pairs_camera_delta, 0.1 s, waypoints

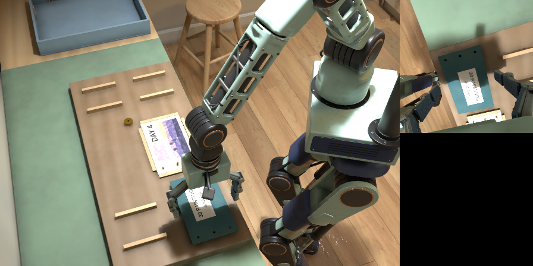R 14 175 1163, 1 66 75, -95 24 -21, 138. Camera 1052, 0 -66 -75

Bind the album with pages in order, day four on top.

position x=-1 y=+7 z=+8 rotation rx=-0.5 ry=-0.2 rz=-0.1
